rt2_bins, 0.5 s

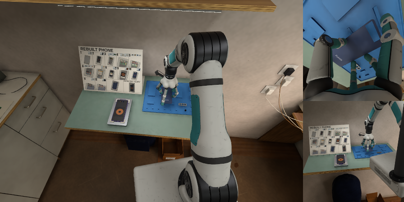R 633 -44 63, 0 -1 -100, -25 -97 1, 65, tips 0 -41 146, 93 -30 143, 24 33 146, -24 33 146, -98 -32 141. Base. Camera 17 174 817, 60 -10 -80, -17 -99 0

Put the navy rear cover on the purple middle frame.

0 104 215 131 128 128 127 174 128 128 128 128 128 128 128 128 128 128 128 128 128 128 128 128 128 128
